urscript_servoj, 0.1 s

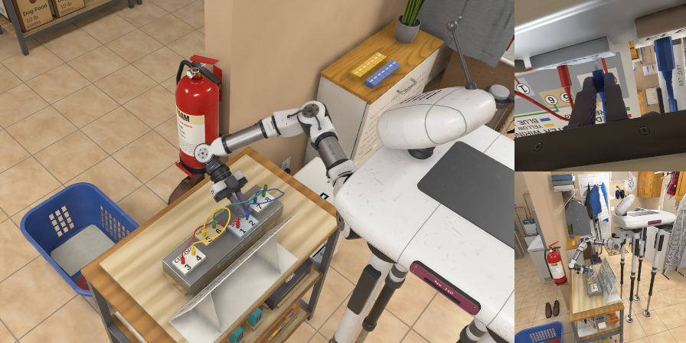R joints 38 95 -116 91 149 -105 53, 572 63 922, -91 12 -39, -13 -99 0, 12. Torso joints 669. Base. Camera -28 786 2175, 41 -52 -75, -74 -67 6
servoj([0.6612, 1.6522, -2.0192, 1.5921, 2.6022, -1.8329, 0.9203])
rq_move(228)
set_torso([0.669])
set_base([0.000, 0.000, 0.0000])

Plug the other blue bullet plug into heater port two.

servoj([0.6594, 1.6419, -2.0243, 1.5878, 2.5921, -1.8282, 0.9165])
rq_move(255)
set_base([0.000, 0.000, 0.0001])
